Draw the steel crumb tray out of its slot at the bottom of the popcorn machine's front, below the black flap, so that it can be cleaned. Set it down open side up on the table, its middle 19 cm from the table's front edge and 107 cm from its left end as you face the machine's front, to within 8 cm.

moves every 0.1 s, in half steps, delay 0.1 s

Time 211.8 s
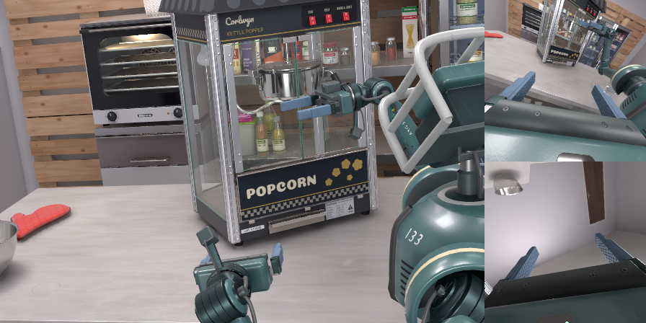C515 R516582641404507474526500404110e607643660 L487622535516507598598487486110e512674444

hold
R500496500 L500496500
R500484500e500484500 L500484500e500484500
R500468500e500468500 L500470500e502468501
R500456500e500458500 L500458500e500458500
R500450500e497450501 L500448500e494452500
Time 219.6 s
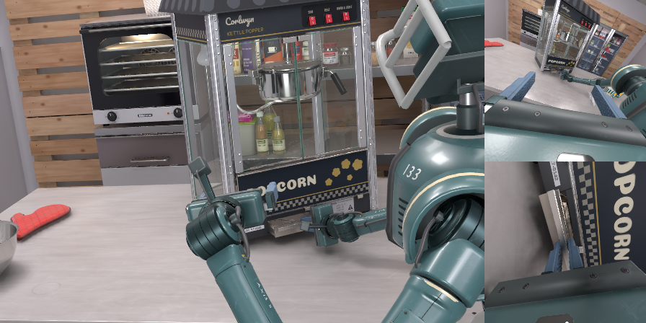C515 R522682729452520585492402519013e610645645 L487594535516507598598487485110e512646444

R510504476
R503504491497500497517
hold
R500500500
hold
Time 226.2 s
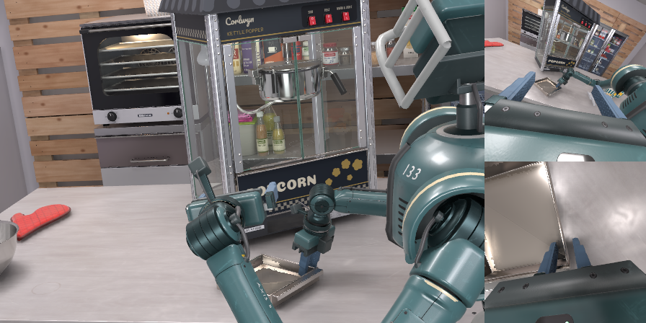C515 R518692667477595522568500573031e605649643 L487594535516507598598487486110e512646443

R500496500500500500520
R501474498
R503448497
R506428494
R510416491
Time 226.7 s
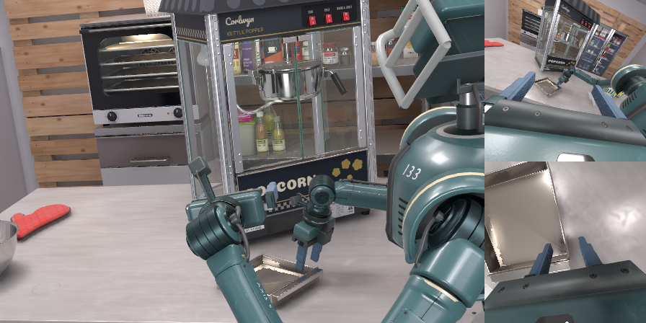C515 R518684666477595522568500573051e605648644 L487594535516507598598487486110e512646443

R511422487
R513436487
R510464491
R505488498
hold
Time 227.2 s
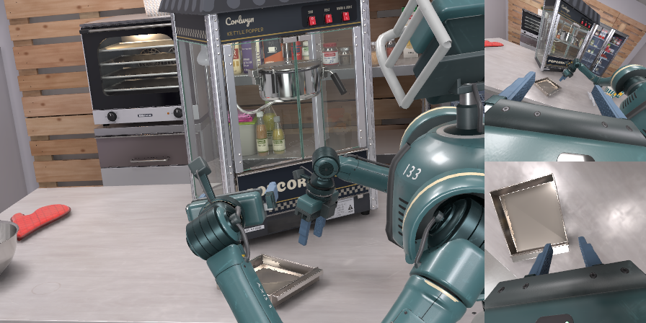C515 R521668663477595522568500573051e605643648 L487594535516507598598487486110e512646443

hold
hold
hold
hold
hold
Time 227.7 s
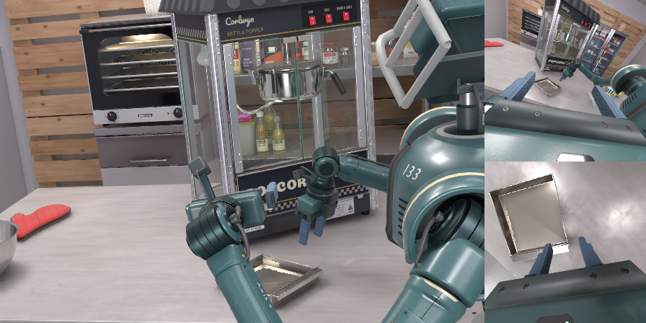C515 R521668663477595522568500573051e605643648 L487594535516507598598487486110e512646443

hold
hold
hold
hold
hold
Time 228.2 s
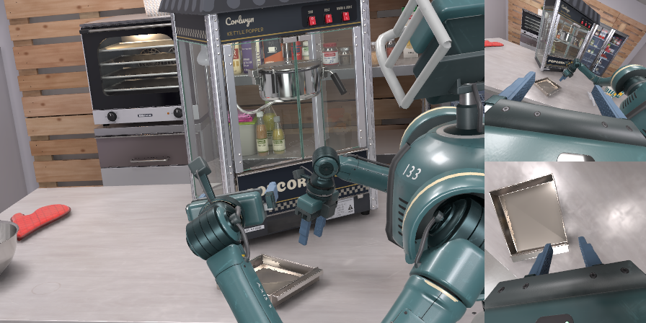C515 R521668663477595522568500573051e605643648 L487594535516507598598487486110e512646443

done
